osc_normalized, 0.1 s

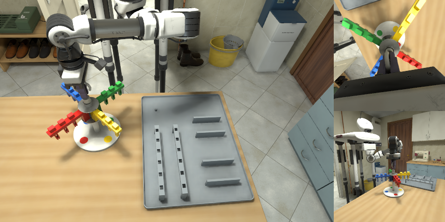R 644 -159 234, 0 1 -100, 100 -1 0, 7. Base. Camera 1158 36 761, -62 11 -78, 10 99 5

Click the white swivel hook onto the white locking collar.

[0.000, 0.000, 0.000, 0.000, 0.000, 0.000, 1.00, 0.000, 0.000, 0.000]
